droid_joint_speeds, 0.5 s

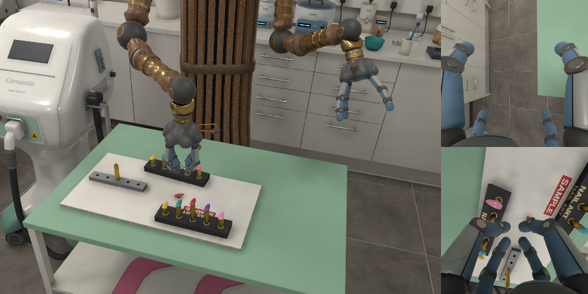R joints 38 33 -70 77 30 -90 77, 680 -191 903, -1 0 -100, 65 -76 0, 30, tips 0 -25 178, 25 0 179, 0 25 179, -25 0 179. L joints 18 -1 2 120 1 -84 87, 625 440 1079, 54 19 -82, 31 -95 -2, 195, tips 0 110 179, 110 0 179, 0 -110 179, -110 0 179. Torso joints 618. Base. Camera 1797 -212 1721, -83 11 -55, 10 99 4

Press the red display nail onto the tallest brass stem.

[-0.22, 0.19, -0.02, -0.52, 0.20, 0.35, -0.67, 0.84, 0.000, 0.000, 0.000, 0.000, 0.000, 0.000, 0.000, 0.000, 0.000, 0.000, 0.000, 0.000, 0.00, 0.00, 0.00, 0.00, 0.00, 0.00, 0.00, 0.00, 0.000, 0.000, 0.000, 0.000, 0.000, 0.000, 0.000, 0.000, 0.000, 0.000, 0.000, 0.000, 0.000, 0.000, 0.000, 0.000]
